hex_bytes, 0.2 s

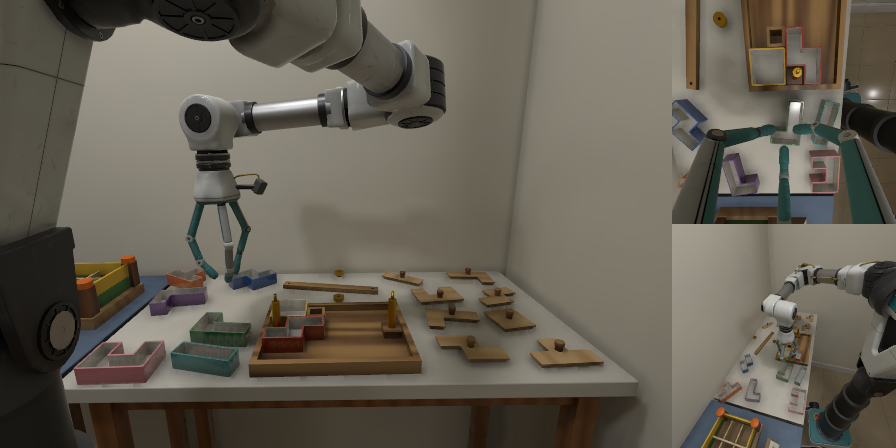R -221 246 611, 1 100 1, -51 1 -86, 31, tips 0 -21 200, 19 11 199, -19 11 199. Base. Camera 382, 0 24 97, 100 1 0

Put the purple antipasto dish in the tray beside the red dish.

5798448697F47F2A47D37800800800800800800800800800800800800
